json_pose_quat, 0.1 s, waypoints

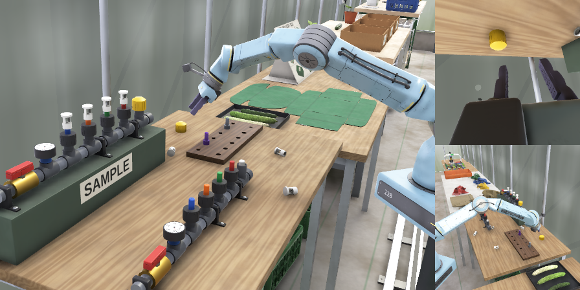R 587 -550 94, 58 -14 -80, 23 97 -1, 48. Base. Camera 1078 882 571, -35 -86 -37, -93 36 5
{"arm": {"position": [0.587, -0.550, 0.094], "rotation": [0.313, 0.108, 0.943, -0.039], "gripper": 0.048}, "base": [0.000, 0.000, 0.000]}

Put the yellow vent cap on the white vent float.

{"arm": {"position": [0.582, -0.584, 0.062], "rotation": [0.338, 0.117, 0.933, -0.040]}}
